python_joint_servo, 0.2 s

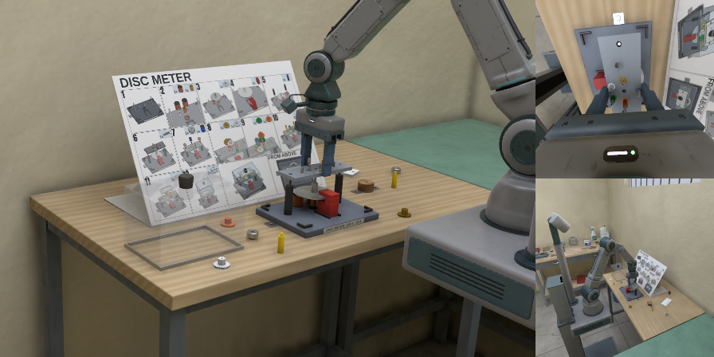R joints -19 26 1 114 0 39 -70, 489 154 113, 1 0 -100, 100 -1 1, 58. Torso joints 557. Base. Camera -737 1322 631, 73 -61 -31, -63 -78 5
arm.servo_j([-0.334, 0.457, 0.013, 1.992, -0.006, 0.686, -1.215])
arm.gripper.move(0.058)
torso.move(0.557)
base.move(0.000, 0.000, 0.000)

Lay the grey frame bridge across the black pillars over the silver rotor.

arm.servo_j([-0.334, 0.465, 0.013, 1.998, -0.007, 0.673, -1.214])
arm.gripper.move(0.050)
